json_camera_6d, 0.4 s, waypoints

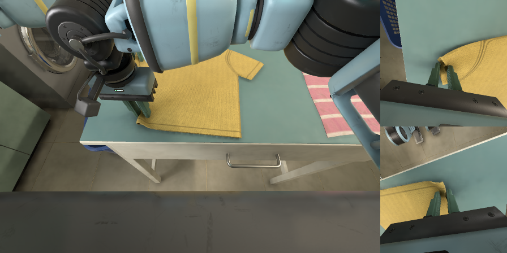R -120 -37 386, 6 48 88, -99 -6 10, 16. L -167 -219 483, 5 47 88, 99 7 -10, 19. Base. Head 0 62. Camera 1137, 0 -47 -88
{"right": {"position": [-0.120, -0.037, 0.386], "rotation": [-0.099, 0.878, -0.468, -0.993, -0.057, 0.102], "gripper": 0.016}, "left": {"position": [-0.167, -0.219, 0.483], "rotation": [0.106, -0.881, 0.462, 0.993, 0.070, -0.096], "gripper": 0.019}, "base": [0.000, 0.000, 0.000], "head": [-0.002, 1.080]}

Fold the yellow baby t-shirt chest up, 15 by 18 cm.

{"right": {"position": [-0.118, -0.036, 0.389], "rotation": [-0.100, 0.877, -0.471, -0.993, -0.058, 0.104], "gripper": 0.016}, "left": {"position": [-0.163, -0.218, 0.484], "rotation": [0.108, -0.879, 0.465, 0.993, 0.075, -0.089], "gripper": 0.016}, "base": [0.000, 0.000, 0.000], "head": [-0.008, 1.065]}
